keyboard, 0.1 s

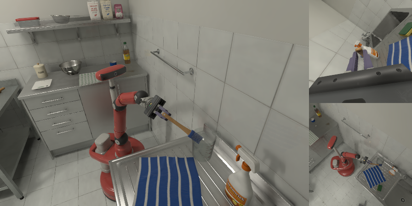R 32 469 651, 57 2 -82, -60 69 -41, 17. Camera 1641, -3 52 85, 100 5 0

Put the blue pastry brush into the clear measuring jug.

> d13 r3 w15 k4 q2 j5 x17
